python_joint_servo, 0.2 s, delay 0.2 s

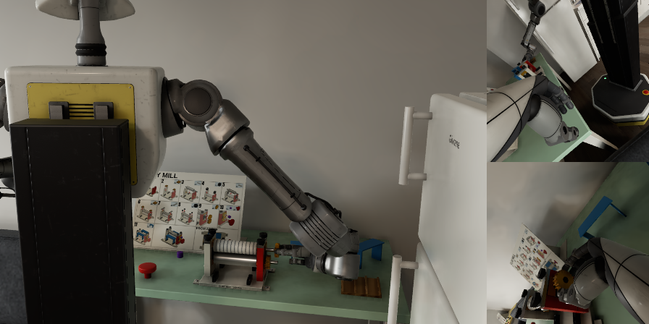R joints -18 44 8 74 140 -60 -5, 391 -469 104, 27 96 0, 92 -25 -31, 32, tips 15 26 134, 25 75 135, 7 74 135, -11 47 60. L joints 14 59 -35 120 89 -74 -68, 402 267 133, 0 0 -100, 34 94 0, 36, tips 14 -25 134, 26 -77 136, 6 -77 135, -11 -43 71. Torso joints 924. Base. Camera -1052 -299 707, 98 -3 -21, -3 -100 1
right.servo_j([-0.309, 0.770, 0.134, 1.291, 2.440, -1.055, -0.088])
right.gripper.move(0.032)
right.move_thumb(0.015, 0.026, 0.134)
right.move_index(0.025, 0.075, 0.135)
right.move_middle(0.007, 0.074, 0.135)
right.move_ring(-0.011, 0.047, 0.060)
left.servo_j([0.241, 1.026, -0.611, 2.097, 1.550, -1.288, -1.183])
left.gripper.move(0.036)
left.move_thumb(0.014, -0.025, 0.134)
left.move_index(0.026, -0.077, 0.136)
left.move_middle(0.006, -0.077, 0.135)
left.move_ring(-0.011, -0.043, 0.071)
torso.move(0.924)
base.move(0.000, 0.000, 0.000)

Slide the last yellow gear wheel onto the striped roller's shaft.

right.servo_j([-0.314, 0.765, 0.128, 1.314, 2.436, -1.036, -0.082])
right.gripper.move(0.018)
right.move_thumb(0.015, 0.053, 0.126)
right.move_index(0.024, 0.062, 0.132)
right.move_middle(0.007, 0.062, 0.130)
right.move_ring(-0.011, 0.046, 0.060)
left.move_thumb(0.015, -0.025, 0.134)
left.move_ring(-0.011, -0.044, 0.070)
